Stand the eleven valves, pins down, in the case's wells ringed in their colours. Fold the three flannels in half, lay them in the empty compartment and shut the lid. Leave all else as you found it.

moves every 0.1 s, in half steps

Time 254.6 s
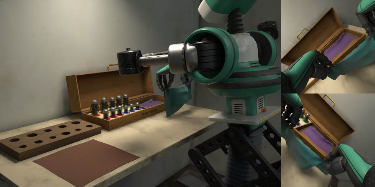C513 R569571637500600500413499549000t516533624i523548625m503548626r488547621l472549610e672495626 L537570597499600501568501426000t516455622i527448626m504448625r488453622l473451609e493530519

hold
R501498498 L501498498
hold
hold
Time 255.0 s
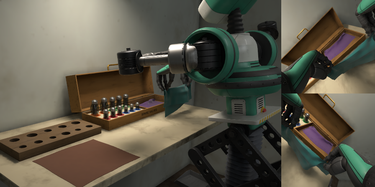C513 R569570637499600500413499549000t516533624i523548625m503548626r488547622l472549610e672495626 L538570597499600501568501426000t516455622i527448626m504448625r488453622l473451609e493530519

hold
hold
hold
hold
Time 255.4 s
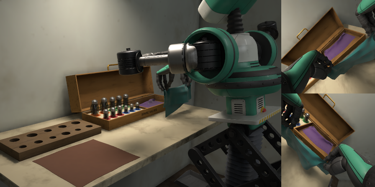C513 R569570637500600500413499549000t516533624i523548625m503548626r488547622l472549610e672495626 L538570598499600501568501426000t516455622i527448626m504448625r488453622l473451609e493530519

hold
hold
hold
hold
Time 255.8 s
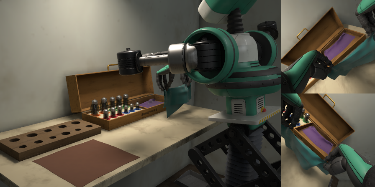C513 R569570637500600500413499549000t516533624i523548625m503548626r488547622l472549610e672495626 L538570598499600501568501426000t516455622i527448626m504448625r488453622l473451609e493530519

hold
hold
hold
hold
hold
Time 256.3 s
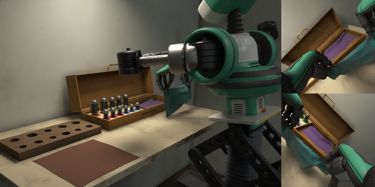C513 R569570637500600500413499549000t516533624i523548625m503548626r488547622l472549610e672495626 L538570598499600501568501426000t516455622i527448626m504448625r488453622l473451609e493530519

hold
hold
hold
hold
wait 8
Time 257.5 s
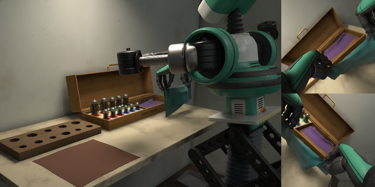C513 R569570637499600500413499549000t516533624i523548625m503548626r488547622l472549610e672495626 L538570598499600501568501426000t516455622i527448626m504448625r488453622l473451609e493530519

R495500507 L491500506
R488502514 L482500512501502498500
R479506519 L474498519502504497500
R475506521 L471498521
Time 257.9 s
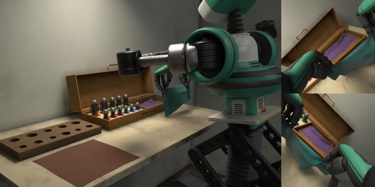C513 R567571639500600500413500549000t516533624i523548625m503548626r488547622l472549610e668494628 L535570600500600501567501426000t516455622i527448626m504448625r488453622l473451609e493530518

R475506521 L471498521502502497500
R477504523500502500500 L472498522502504497500
R477506523 L472498522
R475506524 L471500521501502498500
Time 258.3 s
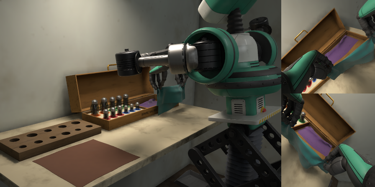C513 R562572644500600500413500550000t516533624i523548625m503548626r488547622l472549610e661490630 L529569605502600502565500424000t516455622i527448626m504448625r488453622l473451609e492530517

R475506524500500500500 L471502521502502497500
R477504523 L471502521
R477506523 L471502521500502500500e500494500
R475506521i497490496 L472502522e500494503
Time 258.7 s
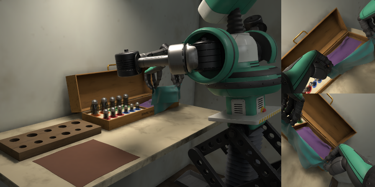C513 R556574649500600500413500550000t516533624i523548625m503548626r488547622l472549610e654488632 L523570609504600503564500423000t516455622i527448626m504448625r488453622l473451609e492530516

R475506521 L472504522e500498503
R475506521 L471506521e500502503
R477506523 L471504521e502500504
R475506521 L471504521e502500504
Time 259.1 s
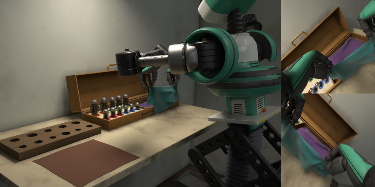C513 R551575653501600500413500550000t516533624i522548625m503548626r488547622l472549610e647487633 L518571614504600503564500423000t516455622i527448626m504448625r488453622l473451609e492530517

R475506521 L472506522
R477506523 L471506521
R477506523 L471506521
R476506520 L473504520
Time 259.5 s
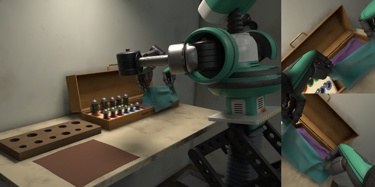C513 R546577657500600500413500550000t516533624i522548625m503548626r488547622l472549610e641488634 L512572619504600503564500423000t516455622i527448626m504448625r488453622l473451609e493530519

R480506518 L476504517
R485504514 L481502513
R493500510
L497500500
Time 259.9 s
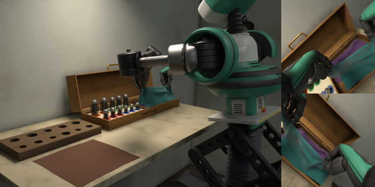C513 R543578660501600500413501550000t516533624i522548625m503548626r488547622l472549610e637488635 L508573622504600503564500423000t516455622i527448626m504448625r488453622l473451609e494531520

hold
hold
hold
hold
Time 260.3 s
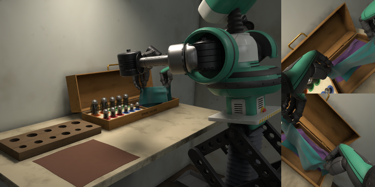C513 R543578660500600500413500550000t516533624i522548625m503548626r488547622l472549610e637488635 L508573622504600503564500423000t516455622i527448626m504448625r488453622l473451609e494531520

hold
hold
hold
hold
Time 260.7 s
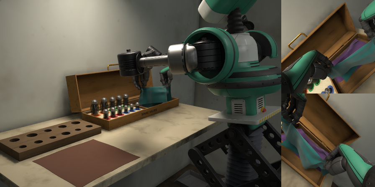C513 R543578660500600500413500550000t516533624i522548625m503548626r488547622l472549610e637488635 L508573622504600503564500423000t516455622i527448626m504448625r488453622l473451609e494531520

hold
hold
hold
hold
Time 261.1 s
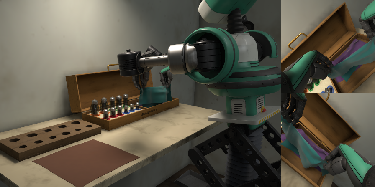C513 R543578660500600500413500550000t516533624i522548625m503548626r488547622l472549610e637488635 L508573622504600503564500423000t516455622i527448626m504448625r488453622l473451609e494531520

hold
hold
R501502498 L501494496
R502504497 L506490492
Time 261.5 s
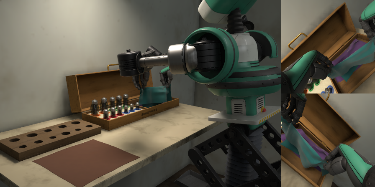C513 R543578660500600500413500550000t516533624i522548625m503548626r488547622l472549610e637488635 L508573622504600503564500423000t516455622i527448626m504448625r488453622l473451609e494531520

R503504495 L509488491
R503504495 L510486490
R503504495 L510486490
R503504495 L510486490
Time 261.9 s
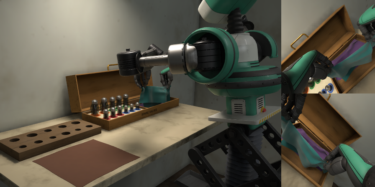C513 R543579659500600500413500550000t516533624i522548625m503548626r488547622l472549610e636488635 L510571620504600503564500423000t516455622i527448626m504448625r488453622l473451609e493530519

R503504495 L510486490
R503504495 L509486491
R503504495 L509486491
R503504495 L510486490
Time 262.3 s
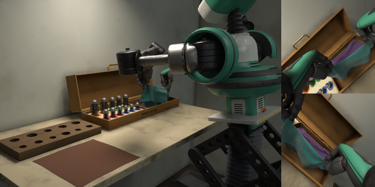C513 R543580658500600500413500550000t516533624i522548625m503548626r488547622l472549610e637488635 L512568618504600503564500423000t516455622i527448626m504448625r488453622l473451609e493529519

R503504495 L509488491e497488498
R503504495 L507490493
R504504498
L501496498
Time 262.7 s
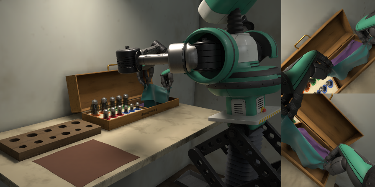C513 R543581656500600500413500550000t516533624i522548625m503548626r488547622l472549610e637489635 L514566617504600503564500423000t516455622i527448626m504448625r488453622l473451609e492528518

hold
hold
hold
hold
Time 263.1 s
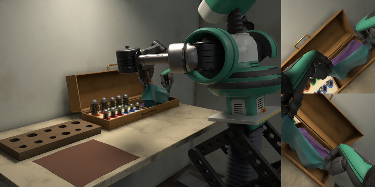C513 R544581656500600500413500550000t516533624i522548625m503548626r488547622l472549610e637489635 L514566617504600503564500423000t516455622i527448626m504448625r488453622l473451609e492528518

hold
R504498498 L505498493
R507496493 L508496489
R510496490 L508496486
R513496489 L508498486
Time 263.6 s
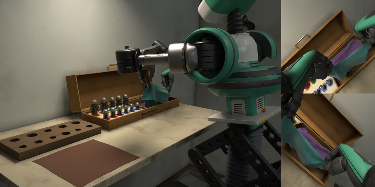C513 R544580655500600500413500550000t516533624i522548625m503548626r488547622l472549610e638488635 L515566615504600503564500423000t516455622i527448626m504448625r488453622l473451609e492528517

R510500493 L506502487
R508502496 L503506492
R504504501 L500510497
R504502505 L496514502
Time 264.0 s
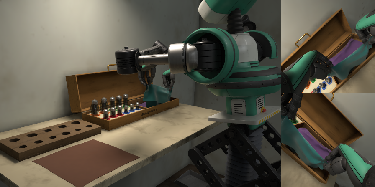C513 R546580654500600500413500550000t516533624i522548625m503548626r488547622l472549610e640489634 L516567614504600503564500423000t516455622i527447626m504448625r488453622l473451609e492528516

R504500508 L494518505
R504496508 L494522505
R504492508 L495524504
R504488508 L498524503
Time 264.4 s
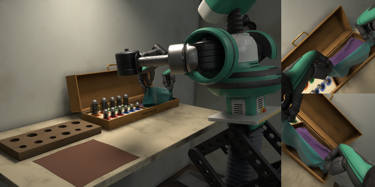C513 R546580655500600500413500550000t516533624i522548625m503548626r488547622l472549610e640488634 L515571615504600503564500423000t516455622i527447626m504448625r488453622l473451609e492530517

R504486505 L499526502
R504486505 L500526503
R503488502 L502526501
R503488502 L503522500
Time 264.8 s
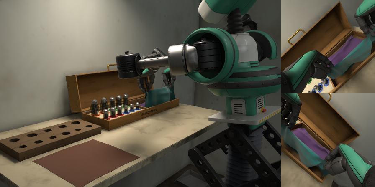C513 R547577656500600500413500550000t516533624i522548625m503548626r488547622l472549610e641488634 L515576616504600503564500423000t516455622i527448626m504448625r488453622l473451609e493533517

R503490502 L501518498
R502492501 L501514498
hold
hold
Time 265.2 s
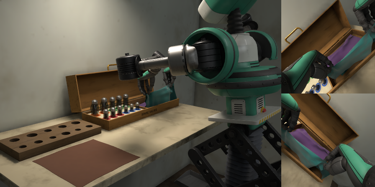C513 R547576656500600500413500550000t516533624i522548625m503548626r488547622l472549610e642487634 L515579616504600503564500423000t516455622i527448626m504448625r488453622l473451609e493534517

hold
hold
hold
hold
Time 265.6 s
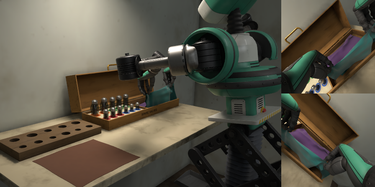C513 R547576656500600500413500550000t516533624i522548625m503548626r488547622l472549610e642487634 L515579616504600503564500423000t516455622i527448626m504448625r488453622l473451609e493534517

hold
hold
hold
hold
R498508503 L494508501
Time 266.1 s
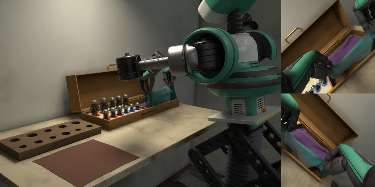C513 R547576656500600500413500550000t516533624i522548625m503548626r488547622l472549610e642487634 L515579616504600503564500423000t516455622i527448626m504448625r488453622l473451609e493534517

R495516507 L492514504e502498501
R491522509 L490520507
R490522510 L487518511
R490524510 L486518510
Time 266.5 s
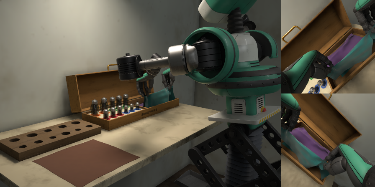C513 R545580657501600500413500550000t516533624i522548625m503548626r488547622l472549610e638488635 L513583617504600503564500423000t516455622i527448626m504448625r488453622l473451609e493535517

R486520512 L485516511
R486518512 L485516511
R485518514e484520508 L485516511
R484516516e486524510 L485516511
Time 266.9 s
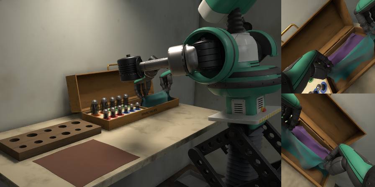C513 R542584660501600500413500550000t516533624i522548625m503548626r488547622l472549610e634491636 L510585620504600503564500423000t516455622i527448626m504448625r488453622l473451609e494536518

R484516516499500502500e484522508 L485516511
R482516514e484516506 L484514513
R485518514 L483514510
R484516516 L485516511
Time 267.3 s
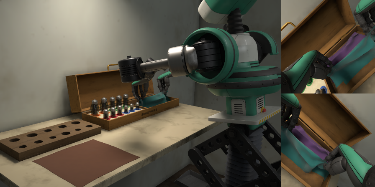C513 R539588663500600500413501550000t516533624i522548625m503548626r488547622l472549610e630495637 L507589622504600503564500423000t516455622i527448626m504448625r488453622l473451609e495537520

R482514514 L485514511
R484516516 L485514511
R484516516 L485516511
R484516516 L485516511
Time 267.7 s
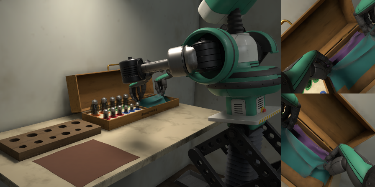C513 R535592666500600500413500550000t516533624i522548625m503548626r488547622l472549610e625497638 L504591625504600503564500423000t516455622i527448626m504448625r488453622l473451609e496538521

R482516514 L485516511
R484512513 L486514510
R489510512 L487510508
R494506508
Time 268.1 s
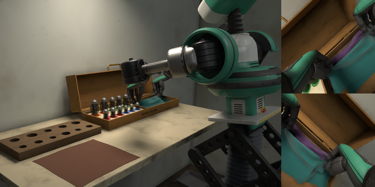C513 R532595668500600499413500550000t516533624i522548625m503548626r488547622l472549610e621500638 L501594627504600503564500423000t516455622i527448626m504448625r488453622l473451609e497539523

L499502502
hold
hold
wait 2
R505490496 L503490495
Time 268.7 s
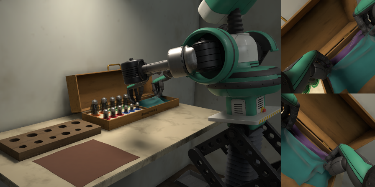C513 R532595669500600500413500550000t516533624i522548625m503548626r488547622l472549610e621500638 L501594628504600503564500423000t516455622i527448626m504448625r488453622l473451609e497540523

R511480491 L510480490e493486495
R520468485 L516466487e491480491
R526460481 L520460482e490482490
R527458480 L523456482e490484490
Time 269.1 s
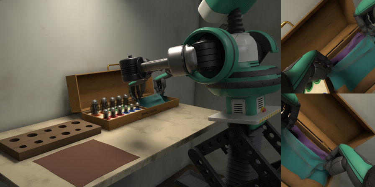C513 R535589666500600500413500550000t516533624i522548625m503548626r488547622l472549610e626496637 L504588625504600504564500423000t516455622i527448626m504448625r488453622l473451609e496536521

R528458478 L523456482e491482491
R528456478 L522454483
R528458478 L522454483
R529460476 L524456480
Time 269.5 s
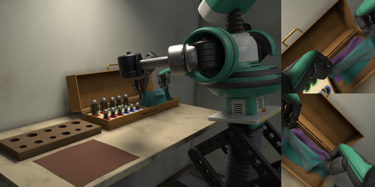C513 R540581661500600500413500550000t516533624i522548625m503548626r488547622l472549610e635491636 L508579622504600504564500423000t516455622i527448626m504448625r488453622l473451609e494533519

R530462475 L524456480
R531466473 L527458480
R534470470 L529462479
R536472469 L533466477t502480490
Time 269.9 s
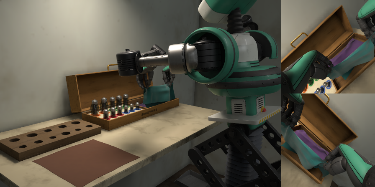C513 R547574656499600500413500550000t516533624i522548625m503548626r488547622l472549610e644489634 L514571617504600503564500423000t516455622i527448626m504448625r488453622l473451609e493530518

R538476468 L535466476
R538482468 L535466476e495482497
R539486469500500497500 L535470476e497480498
R538490471 L536476474
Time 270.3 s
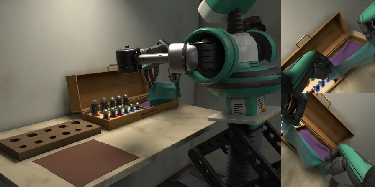C513 R554570649500600500413500550000t516533624i522548625m503548626r488547622l472549610e655490632 L521564612504600503564500423000t516455622i527448626m504448625r488453622l473451609e492527517

R535496471 L537480472
R535502471500500500500 L537488472
R534506473 L536494474
R534508473 L536500474
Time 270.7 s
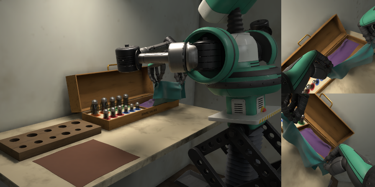C513 R562570643500600500414500550000t516533624i522548625m503548626r488547622l472549610e664494630 L529561606503600503564500423000t516455622i527448626m504448625r488453622l473451609e492526517

R533508474 L535502476
R527506480e536542494 L527502480
R518504486 L519502484
R509502491 L509502491
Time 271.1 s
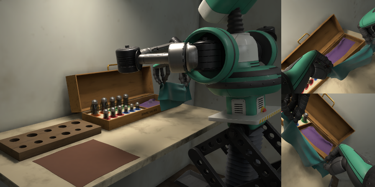C513 R567571638500600500414500550000t516533624i522548625m503548626r488547622l472549610e671502629 L535562602503600503564500423000t516455622i527448626m504448625r488453622l473451609e492527517

R502500497
L500500500500500497500
hold
hold
